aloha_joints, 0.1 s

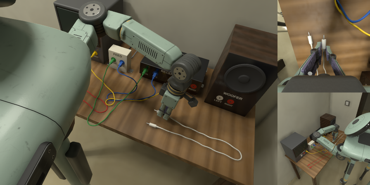R joints 2 107 86 118 72 91 -13, 424 -350 831, 3 10 -99, 96 -29 0, 12. Torso joints 569. Base. Camera -38 -296 1447, 66 8 -75, 19 -98 6
[0.033, 1.872, 1.507, 2.064, 1.249, 1.586, -0.227, 0.10, 0.569, 0.000, 0.000, 0.000]

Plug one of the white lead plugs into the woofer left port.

[0.092, 1.883, 1.475, 1.946, 1.255, 1.658, 0.044, 0.00, 0.569, 0.000, 0.000, 0.000]
